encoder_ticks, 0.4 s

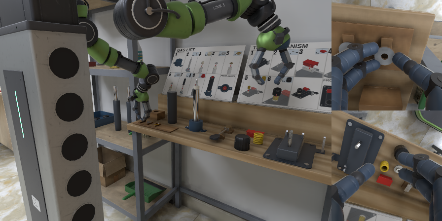R joints 25 -14 121 -23 -74 -145, 372 -400 264, 0 0 -100, -50 86 0, 30, tips 0 -24 145, 12 23 147, -12 23 147. L joints -15 1 66 -38 -82 -63, 412 202 32, 0 0 -100, -2 100 0, 16, tips 0 16 145, 12 -19 146, -12 -15 146. Torso joints 817. Base. Camera -339 -568 337, 75 61 -24, 63 -78 -1
2329,1883,3426,1789,1211,399,30,0,-24,145,12,23,147,-12,23,147,1877,2058,2799,1610,1113,1333,16,0,16,145,12,-19,146,-12,-15,146,817,0,0,2048

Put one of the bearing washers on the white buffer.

2329,1883,3426,1789,1211,399,30,0,-24,145,12,23,147,-12,23,147,1785,2047,2985,1623,960,1253,1,0,7,142,12,-10,143,-12,-9,144,817,0,0,2048
